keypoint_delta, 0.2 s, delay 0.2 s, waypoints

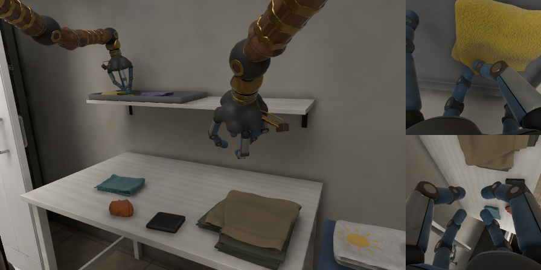R 88 215 740, -2 79 62, -99 6 -11, 46, tips 0 -33 179, 33 0 179, 0 33 179, -33 0 179. L -428 118 1523, 17 98 11, -93 19 -33, 2, tips 0 10 181, 118 0 176, 1 -11 184, -127 0 173. Base. Camera 545, -1 25 97, 100 3 0

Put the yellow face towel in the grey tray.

R499500499507500501498502500t500500500i500500500m500500500r499500500 L500499496507500502499501499t500488493i498500501m499521489r496500497 B500500500
